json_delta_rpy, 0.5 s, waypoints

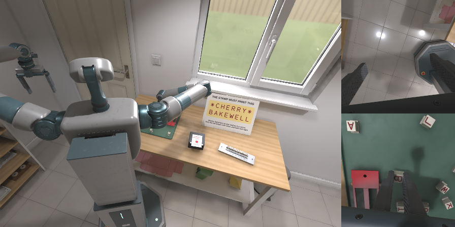R 509 -326 66, 0 0 -100, 54 84 0, 18. L 475 441 456, 0 0 -100, 0 -100 0, 128. Base. Camera -543 -174 1112, 72 -16 -67, -18 -98 4

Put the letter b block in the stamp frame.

{"right": {"position": {"x": -118.0, "y": -156.5, "z": 66.5}, "rotation": {"roll": 0.3, "pitch": -0.1, "yaw": 21.7}, "grip": 0.00}, "left": {"position": {"x": -1.0, "y": -1.0, "z": 0.8}, "rotation": {"roll": 0.0, "pitch": -0.1, "yaw": 0.0}}}
